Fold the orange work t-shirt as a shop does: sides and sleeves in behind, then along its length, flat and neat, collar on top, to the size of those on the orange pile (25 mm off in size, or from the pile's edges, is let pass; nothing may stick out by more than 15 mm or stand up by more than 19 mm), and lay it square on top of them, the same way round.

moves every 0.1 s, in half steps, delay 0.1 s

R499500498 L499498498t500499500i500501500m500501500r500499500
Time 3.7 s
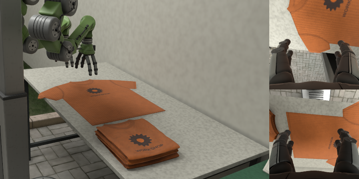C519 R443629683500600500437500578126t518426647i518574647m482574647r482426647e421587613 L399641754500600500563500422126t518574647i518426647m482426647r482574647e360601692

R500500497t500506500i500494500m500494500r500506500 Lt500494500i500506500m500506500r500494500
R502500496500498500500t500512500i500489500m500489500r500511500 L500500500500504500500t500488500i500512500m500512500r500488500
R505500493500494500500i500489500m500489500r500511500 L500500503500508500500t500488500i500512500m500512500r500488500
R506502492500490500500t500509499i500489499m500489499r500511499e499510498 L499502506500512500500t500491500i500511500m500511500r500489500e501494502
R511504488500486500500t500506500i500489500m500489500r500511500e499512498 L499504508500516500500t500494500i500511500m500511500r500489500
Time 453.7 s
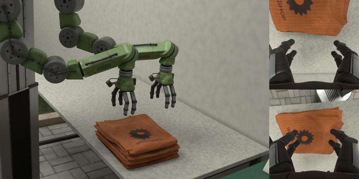C519 R498641585500600501449499586091t518446647i518553647m482553647r482446647e425596566 L545640615499600500449500586107t518561647i518438647m482438647r482562647e470584633

R481498490501498498500 L496506509i500510500m500510500r500489500
R474500488503496495500 L495510514t500494500i500510500m500510500r500489500
R470502485503494495500 L496514517502498500500t500497500i500511500m500511500r500489500
R465504482501494496500 L497518521t500496500i500511500m500511500r500489500
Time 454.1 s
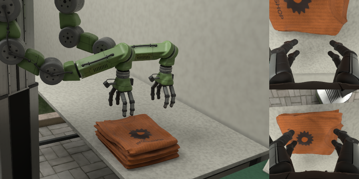C519 R494641583502600502447500585109t518437647i518562647m482562647r482437647e419598564 L545642617499600500449499586084t518550647i518450647m482450647r482549647e470585634

R460506479501492494500 L498520525500498498500t500495500i500511500m500511500r500488500
R455512478502490493500 L495524528500498498500t500493500i500511500m500511500r500488500
R454516478504490493500 L495526530t500492500i500512500m500512500r500488500
R454518478502490491500 L493528529500498500500t500492500i500512500m500512500r500489500
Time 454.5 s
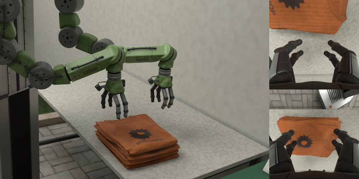C519 R486643579507600504442501581110t518437647i518563647m482563647r482437647e408603560 L545647623500600500448500585065t518543647i518463647m482462647r482535647e469588636

R454520478502488491500 L492530527t500489500i500506500m500506500r500495500
R456522480502486491500 L492530525500498500500t500488500i500506500m500506500r500496500
R458524481502486491500 L493528522t500498499i500503499m500503499r500497499
R456530482502486489500 L491532523502498500500t500494498i500514496m500515496r500487496
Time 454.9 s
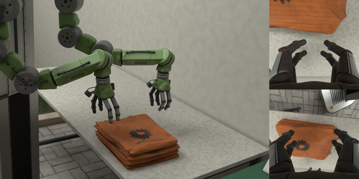C519 R478647575513599506435504576110t518437647i518563647m482563647r482437647e395607557 L544654628499600500447500585043t518531647i518472647m482471647r482528647e467591638

R456536482502484489500 L491534523t500497500i500502500m500502500r500499500
R459542485502482489500 L489534523500498500500t500494500i500507499m500507499r500494499
R464544488500484490500 L491530521500498498500t500486497i500516495m500516495r500485495
R469546491500486490500 L491528515t500499501i500496501m500496501r500504501
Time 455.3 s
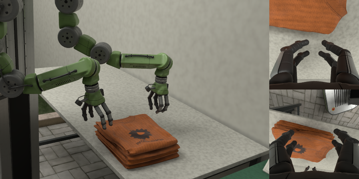C519 R470655572520598509427508567110t518437647i518563647m482563647r482437647e381610554 L543661633499600500445499584032t518527646i518479646m482479646r482521646e466594640

R476546494500486490500 L492526510t500502501
R483548496500488492500 L494522508t500506502m500487503
R487548497500490492500 L495520503500498500500i500494501
R489544498501492494500 L494516499
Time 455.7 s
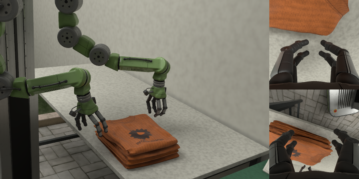C519 R466665571525596511421513560110t518437647i518563647m482563647r482437647e373612553 L541667635500600500445500584035t518526647i518475647m482475647r482525646e465595641

R491542498499494494500 L491512498
R494536499499496494500 L491508498
R494532501499496496500 L492506500
R496524501 L494504499
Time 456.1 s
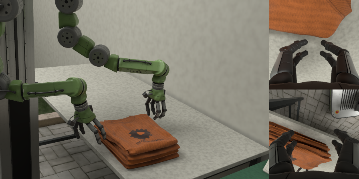C519 R464674571528595511419517557110t518437647i518563647m482563647r482437647e370613553 L540670635500600500445499583036t518526647i518474647m482474647r482526647e464596641

R496520501500498498500 L495502497
R498514499
R498508499 L498500499
L496500499
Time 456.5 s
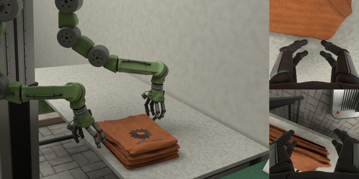C519 R464678571529595511419518556110t518437647i518563647m482563647r482437647e370613552 L540670635500600500445500583036t518526647i518474647m482474647r482526647e464597640

hold
L493498498
L491498496
L486498493
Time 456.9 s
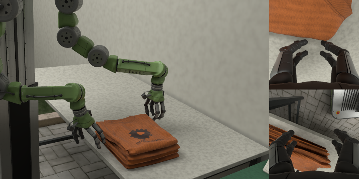C519 R464678571529595511419518556110t518437647i518563647m482563647r482437647e370613552 L539670635500600500445500583036t518526647i518474647m482474647r482526647e463597640

L485498491
L485498491
L486498493
L488498495
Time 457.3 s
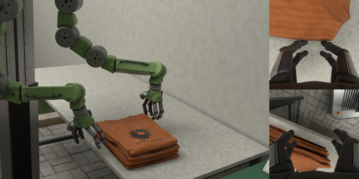C519 R464678571529595511419518556110t518437647i518563647m482563647r482437647e370613552 L536670633500600500445500583036t518526647i518474647m482474647r482526647e460598640

L488498495
L491500496
hold
hold
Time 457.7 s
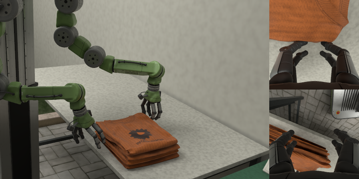C519 R464678571529595511419518556110t518437647i518563647m482563647r482437647e370613552 L535670632500600500445500583036t518526647i518474647m482474647r482526647e459598640

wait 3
L500498502
L503498503
L510498508
L515498511
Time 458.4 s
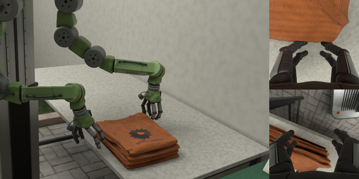C519 R464678571529595511419518556110t518437647i518563647m482563647r482437647e370613552 L536670633500600500445500583036t518526647i518474647m482474647r482526647e460598640

L517494510
L518488508
L516472504500502500500
L512456499500504500500
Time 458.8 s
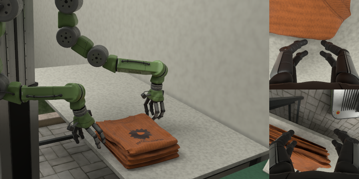C519 R464678571529595511419518556110t518437647i518563647m482563647r482437647e370613552 L540669635500600500445500583036t518526647i518474647m482474647r482526647e464596640

L508450492
L504452484500504500500
L501454479
L497456472500504500500
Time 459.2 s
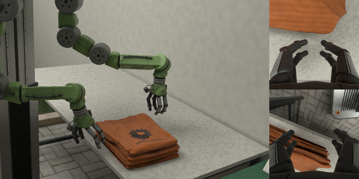C519 R464678571529595511419518556110t518437647i518563647m482563647r482437647e370613552 L542659633500600500447500585036t518526647i518474647m482474647r482526647e465592639

L492458469
L492458467500502500500
L491460465500502500500
L489462466
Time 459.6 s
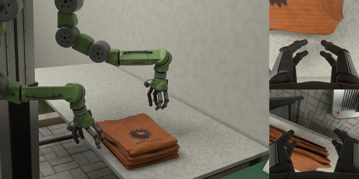C519 R464678571529595511419518556110t518437647i518563647m482563647r482437647e370613552 L541650626500600500449500586036t518526647i518474647m482474647r482526647e465589637

L488466466e499492488
L488468466e499494488
L488472468
L489476472
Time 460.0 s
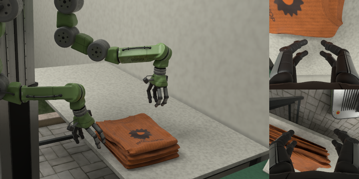C519 R464678571529595511419518556110t518437647i518563647m482563647r482437647e370613552 L539644619500600501449500586036t518526647i518474647m482474647r482526647e464588635

L488484478
L490486484
L493490487
L494494493
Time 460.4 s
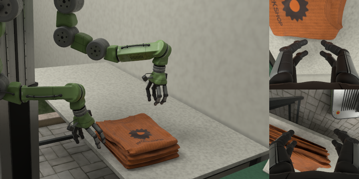C519 R464678571529595511419518556110t518437647i518563647m482563647r482437647e370613552 L537640614500600501449499586036t518526647i518474647m482474647r482526647e463586633

L497496497
hold
L498498500
hold
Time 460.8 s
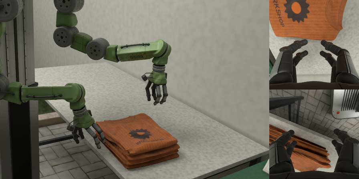C519 R464678571529595511419518556110t518437647i518563647m482563647r482437647e370613552 L537640614500600500449500586036t518526647i518474647m482474647r482526647e463586633

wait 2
R498498499 L497496503t500506500i500495500m500495500r500506500
R498496499 L498496507t500511500i500489500m500489500r500511500
R499492494500502500500 L497494513t500516500i500484500m500484500r500516500
R498488492500504502500 L495492520498500499500t500517500i500482500m500482500r500518500
R499484488500506502500 L493488529t500518500i500481500m500481500r500519500
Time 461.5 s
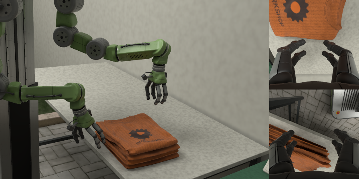C519 R464677570529595511419517557110t518437647i518563647m482563647r482437647e370613553 L537639616500600500449500586060t518538647i518463647m482463647r482537647e462586634

R500480484499508502500 L492486535497500497500t500517500i500482500m500482500r500518500
R500476482499510504500 L494484543495500497500
R501474479499510504500 L492484549495500497500
R504472476499510504500 L492484553495500497500
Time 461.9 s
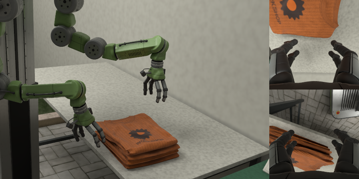C519 R464673566527596510423516561110t518437647i518563647m482563647r482437647e371612553 L536636623502600497449504586098t518557647i518444647m482444647r482557647e459586638

R504470474499510504500 L492484553495500497500
R506468474499512504500 L492488553495500497500
R506468476499512504500 L491490554495500497500
R508468475499510504500 L491490554495500497500
